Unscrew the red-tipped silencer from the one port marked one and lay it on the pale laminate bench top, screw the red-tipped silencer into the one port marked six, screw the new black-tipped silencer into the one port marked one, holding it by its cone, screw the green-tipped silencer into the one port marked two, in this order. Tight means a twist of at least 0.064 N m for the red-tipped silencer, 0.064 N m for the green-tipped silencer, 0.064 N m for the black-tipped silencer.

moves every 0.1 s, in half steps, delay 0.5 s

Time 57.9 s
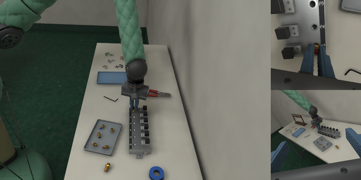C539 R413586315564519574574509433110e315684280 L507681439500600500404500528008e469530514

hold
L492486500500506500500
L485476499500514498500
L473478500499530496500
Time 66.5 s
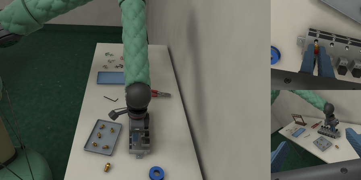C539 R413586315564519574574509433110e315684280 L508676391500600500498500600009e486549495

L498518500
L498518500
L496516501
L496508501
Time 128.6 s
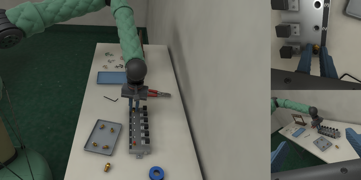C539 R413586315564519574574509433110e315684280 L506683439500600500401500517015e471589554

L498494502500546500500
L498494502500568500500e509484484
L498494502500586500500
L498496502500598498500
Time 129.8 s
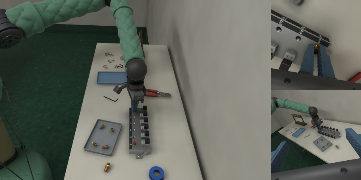C539 R413586315564519574574509433110e315684280 L507683439500600499483501599008e471589555

L497496503502608500500
L497496505502606498500
L497496505500608500500e509488484
L499496504500604500500
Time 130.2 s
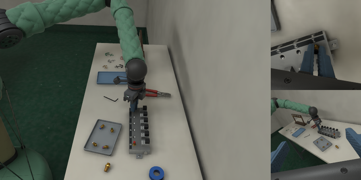C539 R413586315564519574574509433110e314684280 L507683439500600499559501581009e471590555

L499496504500606498500
L499496504502604498500
L499496504502606498500e510482481
L498496502502606498500
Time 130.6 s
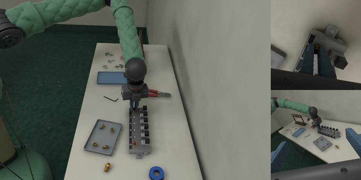C539 R413586315564519574574509433110e314684280 L506683439500600499599500513009e471589555

L499496504502604500500
L499496504500606500500
L498496502500606498500e509488484
L498496502500604498500
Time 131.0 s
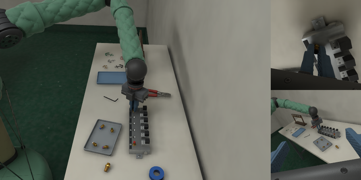C539 R413586315564519574574509433110e314684280 L506683439500600499584500445009e471589555

L498496502500608498500
L498496502500608498500
L498496502500606498500e509488484
L498496502500576500500
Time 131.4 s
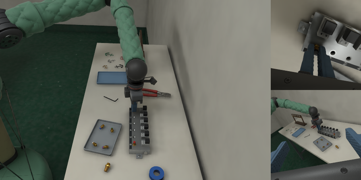C539 R413586315564519574574509433110e314684280 L506683439499600499509500400009e471589555

L498496502500534500500
hold
hold
L498496502500498498510
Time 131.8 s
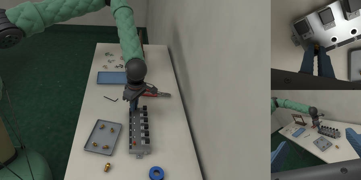C539 R413586315564519574574509433110e314684280 L506683439500600500433500426009e471589555

L498496502500498498507
hold
hold
L496496501502496500500
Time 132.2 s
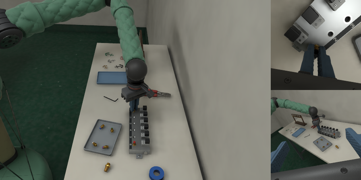C539 R413586315564519574574509433110e314684280 L506683439499600500417499445009e471589555

L496496501502484500500
L496496501500468500500
L498496502500448500500
L498494502500428500500
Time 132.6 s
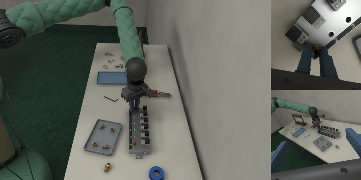C539 R413586315564519574574509433110e314684280 L507683439500600499417500444016e471590555

L496494501500410500500e508490488
L496496501500400500500
L498498502500396500500
L498496502500392500500
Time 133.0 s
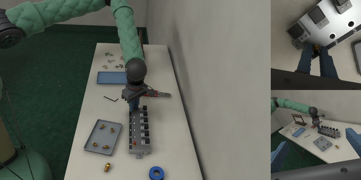C539 R413586315564519574574509433110e314684280 L506683439500600500425500434016e471588554

L496496501500392500500
L496496501500394500500e509484484
L497496503502394500500
L497496503502394500500e509488486
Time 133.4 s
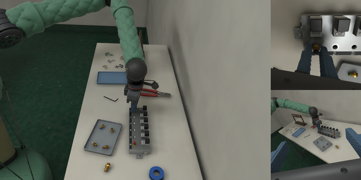C539 R413586315564519574574509433110e314684280 L506683439500600500489500401016e471589555

L498494500500394500500
L498496502500394500500
L497496503500396500500
L496496501500396500500
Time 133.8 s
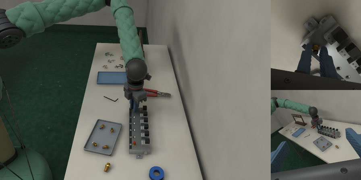C539 R413586315564519574574509433110e314684280 L506683439500600499557500418016e471589555

L498496500500394500500e508486488
L498496502500392500500
L497496503500396500500
L496494501500396500500
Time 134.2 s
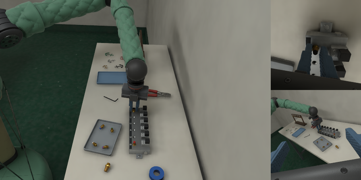C539 R413586315564519574574509433110e314684280 L507683439500600500599500486016e471589555

L496496501500392500500e510484481
L497496503500394500500
L497496503500396500500
L498496500500396500500e510484481
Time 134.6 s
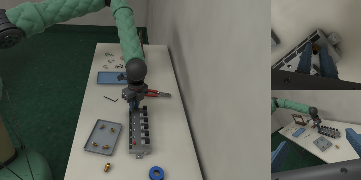C539 R413586315564519574574509433110e314684280 L507683439500600500573500569016e471589555

L498496500500394500500
L497496503500392500500
L497494503500394500500
L496496501500396500500e508486488
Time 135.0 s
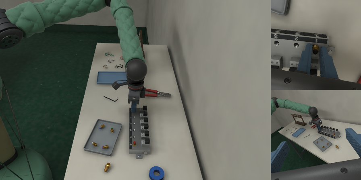C539 R413586315564519574574509433110e314684280 L506683439500600500500500600016e471589555

L498496500500398500500
L498496502500434500500
L498496502500476500500
hold
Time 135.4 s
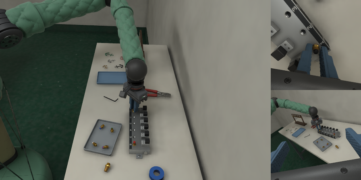C539 R413586315564519574574509433110e315684280 L506683439500600500428500569016e471589555

L496496501
L496496501500500498484
hold
L496494501502502500500
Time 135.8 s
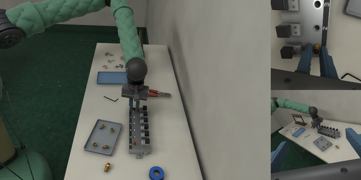C539 R413586315564519574574509433110e315684280 L507683439500600500402500519016e471589555

L496494501502514500500
L496494501500528498500
L496494501500550500500
L496494501500570500500
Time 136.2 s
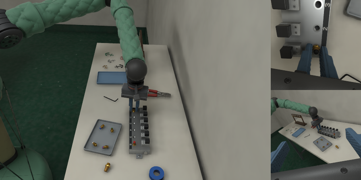C539 R413586315564519574574509433110e315684280 L506683439500600500401500516011e471589555

L496494501500586500500e508490488
L496494501500598500500
L496494501500606500500
L496494501500606500500
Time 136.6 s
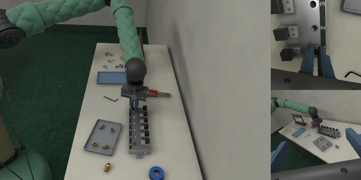C539 R413586315564519574574509433110e315684280 L506683439501600500404501527009e471589555

L496494501500606500500e509486484
L496494501500608500500
L497494503500606500500
L497494503502604500500
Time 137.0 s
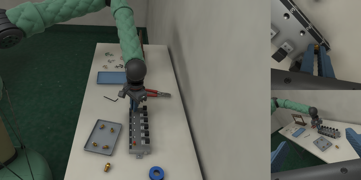C539 R413586315564519574574509433110e314684280 L507683439501600500446500584009e471589555

L497494503502604500500e510482481
L497494503502606500500
L497494503500604500500
L497494503500604500500
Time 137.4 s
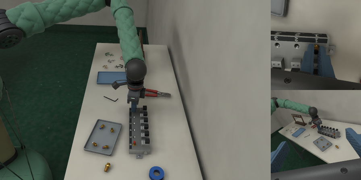C539 R413586315564519574574509433110e314684280 L507683439501600500525500597009e471589555

L497494503502606500500e510480481
L497494503502606500500
L497494503502606500500
L497494503502606500500e509484486
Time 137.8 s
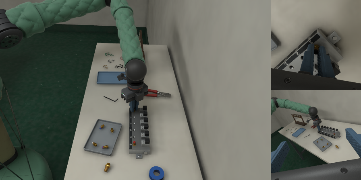C539 R413586315564519574574509433110e314684280 L506683439501600500587500549009e471589555

L497494503502606500500
L497494503500604500500
L498494502500606500500
L498494502500606500500
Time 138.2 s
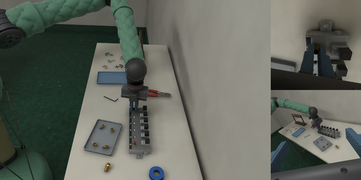C539 R413586315564519574574509433110e315684280 L506683439500600500598500481009e471589555

L498494502500604498500e507486486
L498494502500606498500
L498494502502606500500e509486486
L498496502502606500500
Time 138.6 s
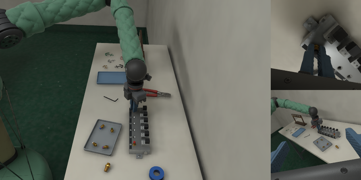C539 R413586315564519574574509433110e314684280 L506683439500600500545500411009e471589555

L498496500500604498500
L498496500500574498500
L498496502500532500500
hold
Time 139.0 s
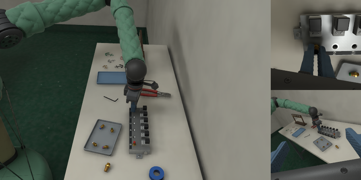C539 R413586315564519574574509433110e314684280 L506683439500600500477500403009e471588555

hold
L498496500500498500510
L498496500500498500507
hold
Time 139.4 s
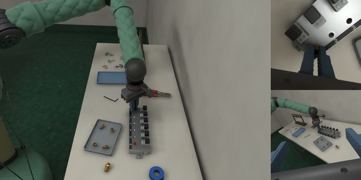C539 R413586315564519574574509433110e315684280 L506683439500600500418501443009e471588554

L497494503500490498500
L497494503500476498500
L497496503500456500500
L496496501500434500500
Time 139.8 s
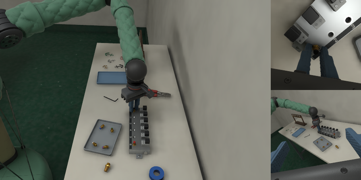C539 R413586315564519574574509433110e314684280 L506683439500600500417500444019e471588554

L496496501500416500500
L497496503500404500500e508490488
L498496502500396500500
L497496503500394500500
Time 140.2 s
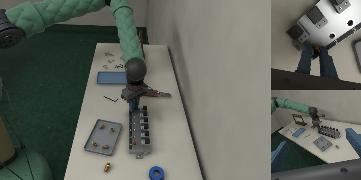C539 R413586315564519574574509433110e314684280 L506683439501600500426500433016e471589555

L496496501500394500500
L498496500500394498500e508490488
L498496500500394498500
L497496503500394500500
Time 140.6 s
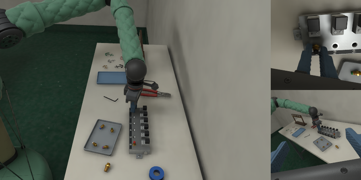C539 R413586315564519574574509433110e314684280 L506683439500600500483500402016e471588554

L497494503500396500500
L496496501500392500500
L496496501498394500500e507486486
L498496502500394500500
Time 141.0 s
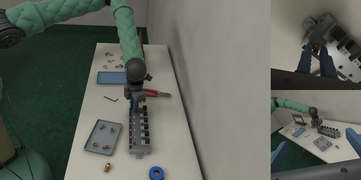C539 R413586315564519574574509433110e314684280 L506683439501600500559500420016e471589554

L498496502500394500500e508488488
L498494500500396500500
L497496503500392500500
L496496501500394498500
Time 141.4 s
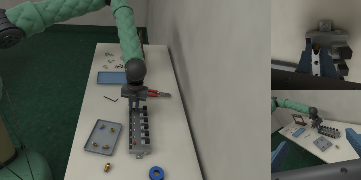C539 R413586315564519574574509433110e314684280 L506683439500600500597500477016e471588554

L496496501500396498500e508490488
L497496503498396500500
L497496503498394500500
L498496500500396500500
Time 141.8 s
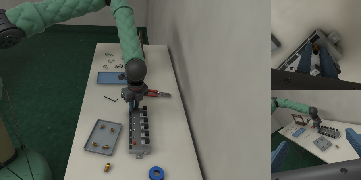C539 R413586315564519574574509433110e315684280 L506683439500600500578500563016e471588554

L498496500500392500500
L496496501500394500500e508490488
L497496503500394500500
L498496502500396500500
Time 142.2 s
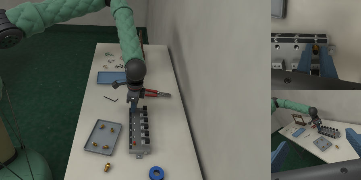C539 R413586315564519574574509433110e315684280 L506683439500600500510500600016e471589555

L498494502500396498500
L496496501500420498500
L496496501500462500500
hold
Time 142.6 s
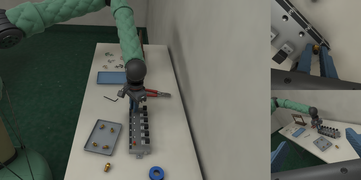C539 R413586315564519574574509433110e315684280 L506683439500600500442500581016e471589554

hold
L498496502498500500484
L498496502498502498500
L497496503500514498500
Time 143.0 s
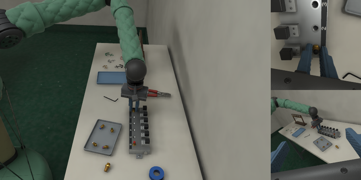C539 R413586315564519574574509433110e315684280 L506683439500600500402500519016e471588554

L497496503500530500500e508486488
L496496501500552500500
L496496501502572500500e511486483
L496496501502588500500
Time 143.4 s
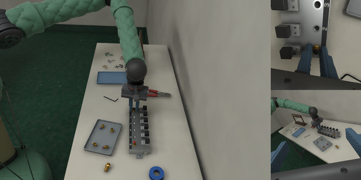C539 R413586315564519574574509433110e315684280 L506683439500600500402500518010e471589555

L497496503500600500500
L497496503500606500500
L497496503500604500500
L497496503500606500500
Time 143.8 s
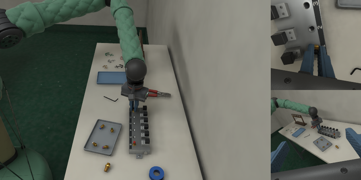C539 R413586315564519574574509433110e314684280 L506683439500600499408501540009e471589555

L497496503502606500500
L497496503502606500500e509482486
L497496503500604500500
L497496503500604500500
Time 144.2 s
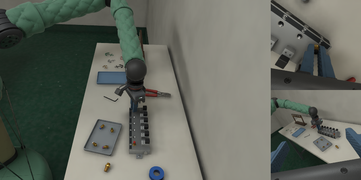C539 R413586315564519574574509433110e314684280 L506683439501600500468501595009e471590555

L497496503502608500500
L497496503502606498500e510480481
L497496503502606498500
L497496503502606500500e509486486
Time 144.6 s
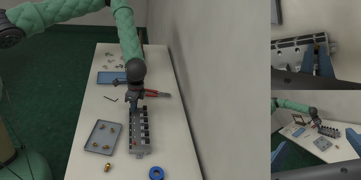C539 R413586315564519574574509433110e314684280 L506683439500600499546500589009e471589555

L497496503502604500500
L497496503500606500500
L497496503500606500500
L498496502502604500500
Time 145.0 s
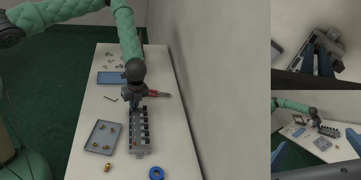C539 R413586315564519574574509433110e314684280 L506683439501600499596500528009e471589555

L498496502502604498500
L498496502500606498500e507486486
L498496502500604500500
L498496502502604500500e509486486
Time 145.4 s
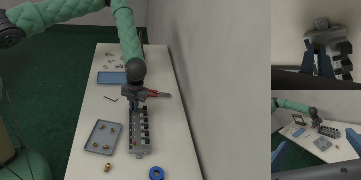C539 R413586315564519574574509433110e314684280 L506683439500600499586500450009e471590555

L498496502500604498500
L498496502500608498500
L498496502500608498500
L498496502500604498500
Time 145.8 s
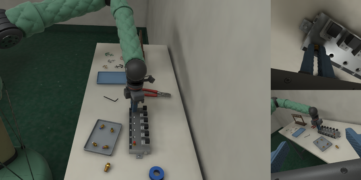C539 R413586315564519574574509433110e314684280 L506683439500600499524499403009e471589555

L498496502500568500500
L498496502502526500500
hold
L498496502500500498500
